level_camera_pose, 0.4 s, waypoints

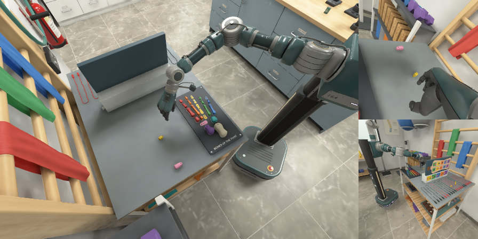R -66 797 471, 1 100 -1, -46 -1 -89, 30, tips 15 16 125, 16 78 126, 7 44 74, -10 40 66, -22 39 59. Base. Camera 1692, -2 88 48, 100 2 0
R483699368501600499454499411030t500500500i500500500m500500500r500500500l500500500 B500500500

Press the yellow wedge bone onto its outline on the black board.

R472710350500600500428499431028t500501500i499499500
